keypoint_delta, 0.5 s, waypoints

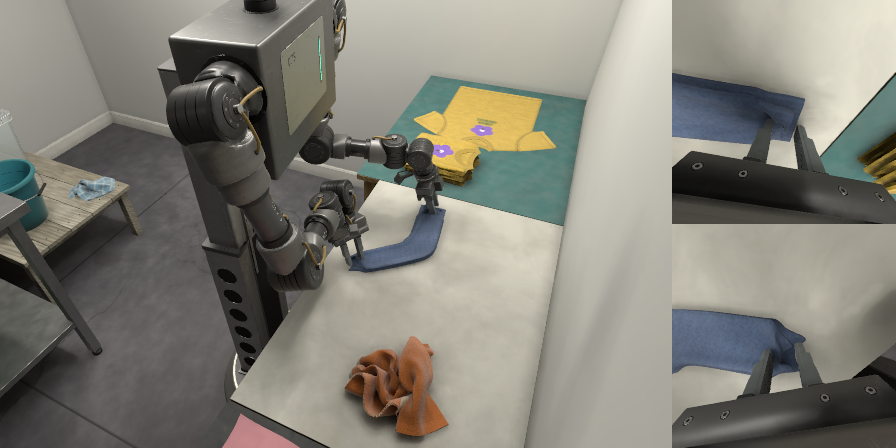R 21 950 916, 21 95 -24, -84 5 -54, 31. L 281 951 1138, 28 96 -2, 36 -9 93, 30. Base. Camera 1772, -2 67 75, 100 3 0

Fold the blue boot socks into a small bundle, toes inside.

R493471457481509540482512540 L516452499472508508466505500 B501500500
